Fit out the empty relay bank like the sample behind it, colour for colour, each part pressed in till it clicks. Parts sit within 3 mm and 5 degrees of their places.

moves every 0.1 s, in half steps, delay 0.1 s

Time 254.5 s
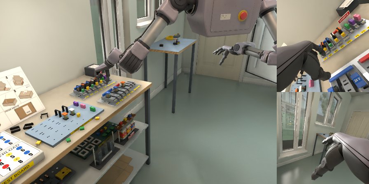C526 R636612607452581534494459591096t515488623i526605624m505606625r484606622l460602603e680578490 L431634565485598486588507453038t515490624i524417626m505456574r489460566l473462559e486573483

L412500407481494511500t501488499i499512498m500500499r500500499
L410504406479492512500t500501500i500502500m500501500r500499500
L414508410482494513500t500499500r500500501
L413512409482494513500r500500501
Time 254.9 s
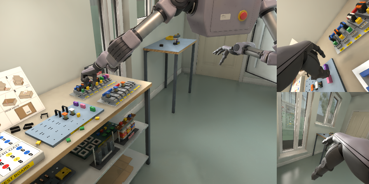C526 R636612607452581534494459591096t515488623i526605624m505606625r484606622l460602603e679578490 L410634542478593470590508457029t515484624i523424625m505457574r489460566l473462559e475557477

L413514409480494514500
L413522409479494512500
L421528415482494510500
L442532437486496509500
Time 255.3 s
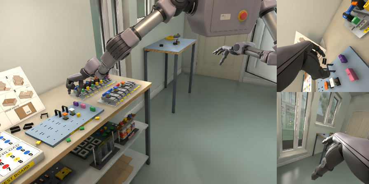C526 R636612607452581534494459591096t515488623i526605624m505606625r484606622l460602603e679578490 L391638523472585456591509459031t515486624i523421626m505457574r489460566l473462559e476561480

L464534460491498508500
L485526482
L497514497
hold
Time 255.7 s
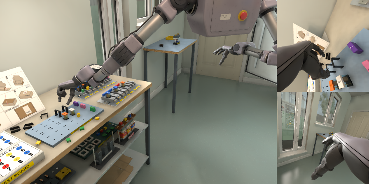C526 R636612607452581534494458591096t515488623i526605624m505606625r484606622l460602603e679578490 L384643515470582451591510460031t515485624i523421626m505457574r489460566l473462559e479567484

hold
hold
L500500500
L498502501
L494516505
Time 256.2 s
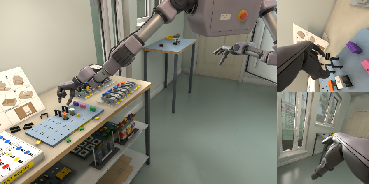C526 R636612607452581534494459591096t515488623i526605624m505606625r484606622l460602603e679578490 L384643515469582451591511460031t515485624i523421626m505457574r489460566l473462559e479568485

L493534511
L498540510
L500534506
L499520498
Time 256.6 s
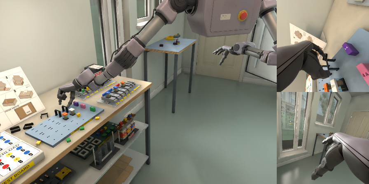C526 R636612607452581534494458591096t515488623i526605624m505606625r484606622l460602603e679578490 L383650516469582451591511460031t515486624i523421626m505457574r489460566l473462559e482574493

L500512500
hold
hold
hold
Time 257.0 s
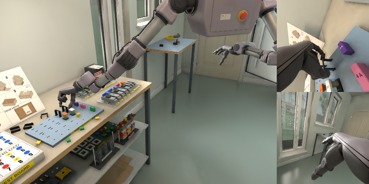C526 R636612607452581534494459591096t515488623i526605624m505606625r484606622l460602603e679578490 L383652516469582451591511460031t515486624i523421626m505457574r489460566l473462559e482575495

Lm500502504
Lm500501505
Lm500501506
Lm500501505
Lm500501505
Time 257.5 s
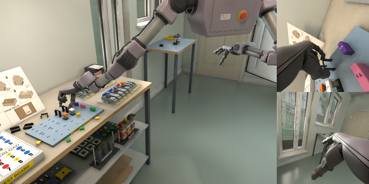C526 R636612607452581534494459591096t515488623i526605624m505606625r484606622l460602603e679578490 L383652516469582452591511460031t515486624i523421626m505459580r489460566l473462559e482575495

Lm500501505
Lm500501505
Lm500501505
Lm500501505
Lm500501505
Lm500501505
Lm500500505
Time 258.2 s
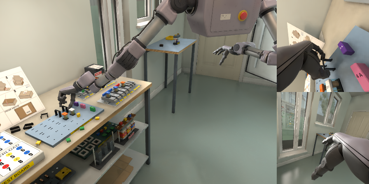C526 R636612607452581534494459591096t515488623i526605624m505606625r484606622l460602603e679578490 L383652516469582452591511460029t515486624i523421626m505462594r489460566l473462559e482575495

Lt501493501i499506500m500500505
Lt501493500i499507501m500500505
Lt501495500i499508501m500500505
Li499509500m500499505
Lt500499500i499511499m500499505
